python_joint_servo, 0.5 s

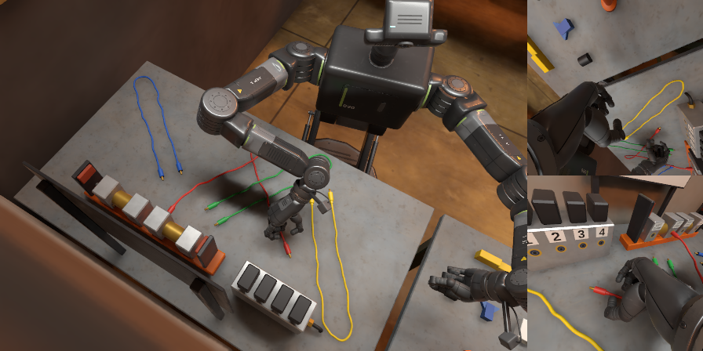R joints 112 32 -108 116 -124 93 -27, 532 -127 888, 36 22 -91, 53 -85 0, 18, tips 17 23 107, 17 68 108, 6 44 74, -10 40 66, -21 39 60. L joints 105 38 -73 54 -70 108 -65, 587 230 1022, -9 -89 -45, 10 -46 88, 15, tips 17 -26 107, 17 -68 108, 6 -43 74, -10 -40 66, -22 -39 60. Torso joints 197. Base. Camera 863 -120 1943, -43 -10 -90, -27 96 2
right.servo_j([1.955, 0.550, -1.884, 2.030, -2.170, 1.625, -0.474])
right.gripper.move(0.018)
right.move_thumb(0.017, 0.023, 0.107)
right.move_index(0.017, 0.068, 0.108)
right.move_middle(0.006, 0.044, 0.074)
right.move_ring(-0.010, 0.040, 0.066)
right.move_little(-0.021, 0.039, 0.060)
left.servo_j([1.827, 0.670, -1.279, 0.951, -1.218, 1.889, -1.143])
left.gripper.move(0.015)
left.move_thumb(0.017, -0.026, 0.107)
left.move_index(0.017, -0.068, 0.108)
left.move_middle(0.006, -0.043, 0.074)
left.move_ring(-0.010, -0.040, 0.066)
left.move_little(-0.022, -0.039, 0.060)
torso.move(0.197)
base.move(0.000, 0.000, 0.000)

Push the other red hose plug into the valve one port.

right.servo_j([1.955, 0.551, -1.884, 2.030, -2.170, 1.625, -0.474])
right.gripper.move(0.015)
right.move_thumb(0.017, 0.026, 0.107)
right.move_index(0.018, 0.068, 0.107)
right.move_middle(0.006, 0.044, 0.075)
right.move_ring(-0.011, 0.040, 0.066)
left.move_thumb(0.017, -0.026, 0.106)
left.move_index(0.017, -0.068, 0.107)
left.move_little(-0.021, -0.039, 0.059)
